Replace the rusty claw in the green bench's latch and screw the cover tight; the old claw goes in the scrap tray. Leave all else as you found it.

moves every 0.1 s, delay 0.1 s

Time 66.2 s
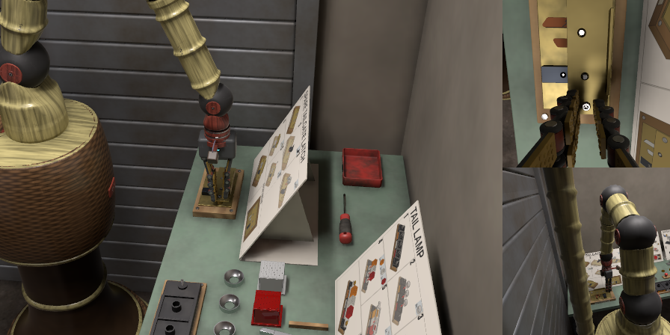C537 R477753563500600499599500485016e427591569

R499499499500557499500
R499499500501557499491
R498499500501557500500
R498499499500553500500
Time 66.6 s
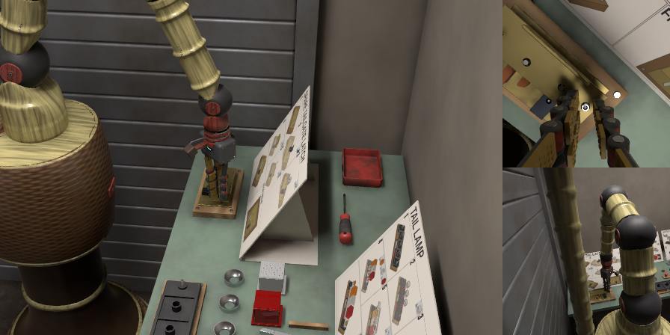C537 R477753563500600500555499417016e427592569

R499498499500534500500
R499498500500509500500
R499498500500479500500
R499499499500456500500
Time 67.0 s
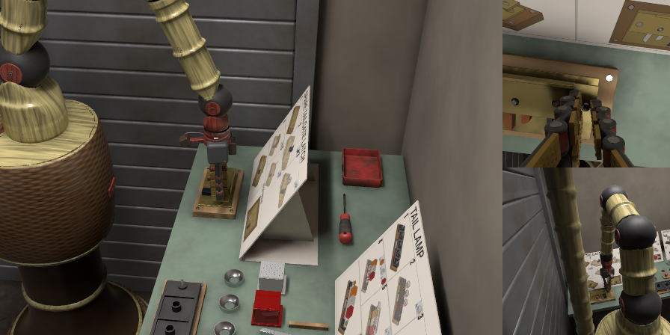C537 R477753563500600499513499401008e427592569

R499498500500445500500
R499498500500442500500
R499498500500442501500
R499498500500443501500
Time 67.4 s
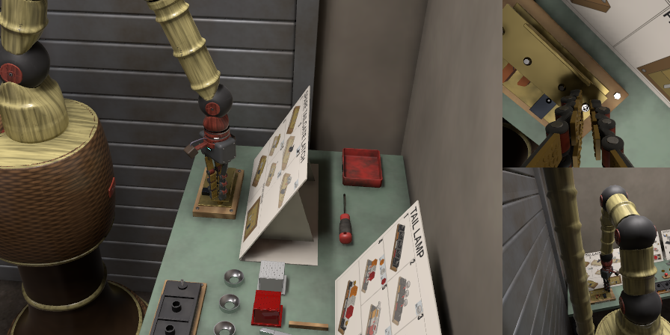C537 R477753563500600500573500432008e427592569

R498498500500443500500
R498498500500443500500
R498498500500443500500
R498498500500443500508
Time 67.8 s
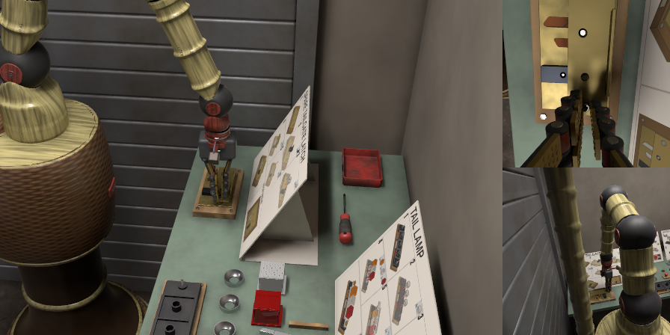C537 R477753563500600500600500509008e427592569

R498498500500443500500
R498498500500447500500
R498497500500466500500
R498496500
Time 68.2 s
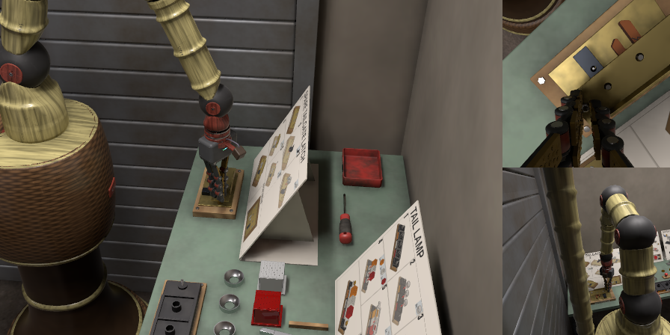C537 R477753563500600500556500583008e427591569

hold
hold
R500499499
hold
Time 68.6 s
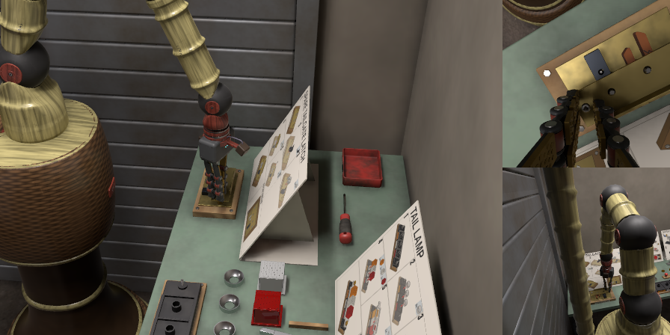C537 R477752563500600500553500585016e427591569

hold
hold
R499498500500523500500
R499499499500546500500
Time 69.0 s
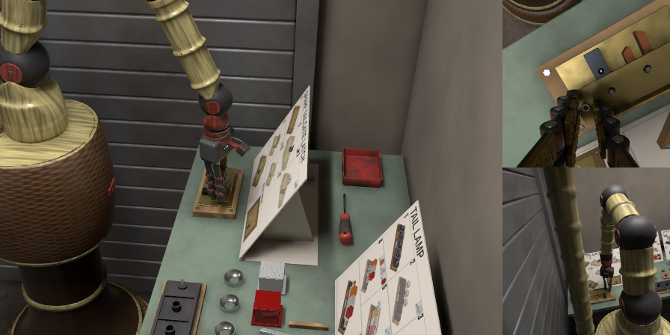C537 R477752563500600500563500578016e427591569

R500499499500556500500
R499499499500557500500
R499499499500557499500
R499499499500557499500
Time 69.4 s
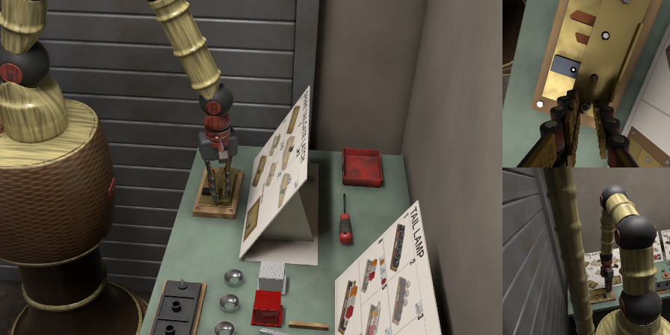C537 R477753563500600500599500517016e427591569

R499499499500557500500
R499499499500557500500
R499500499500557500500
R499500499500557500491
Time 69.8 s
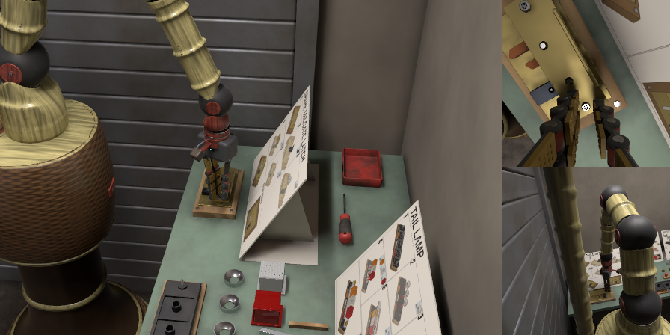C537 R477753563500600499578500438016e427591569

R498499499500557499500
R498498500500553499500
R499498500501534500500
R499499500501509500500
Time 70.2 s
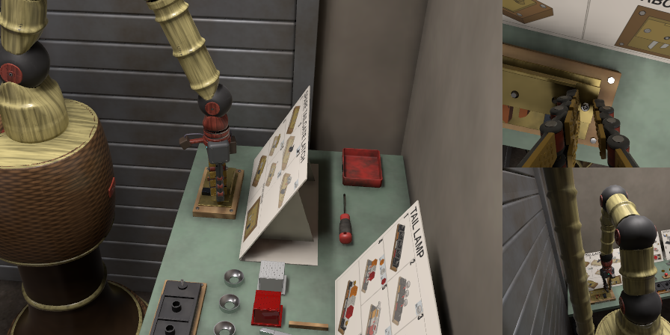C537 R477753563500600500509500400014e427592569

R500499499500479500500
R499499499500456500500
R499498500500445500500
R499498500500443500500
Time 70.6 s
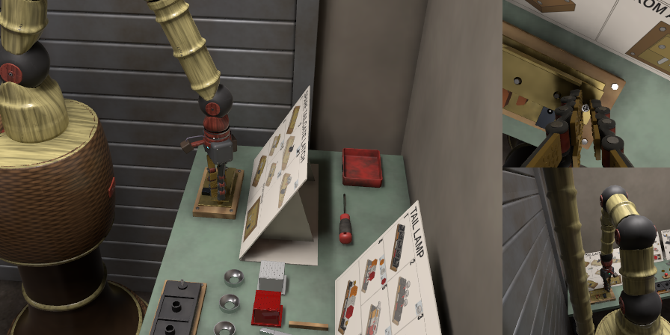C537 R477753563500600500548500412008e427592569

R499498500499442500500
R499498500499442500500
R499498500500443500500
R498498500500443501500
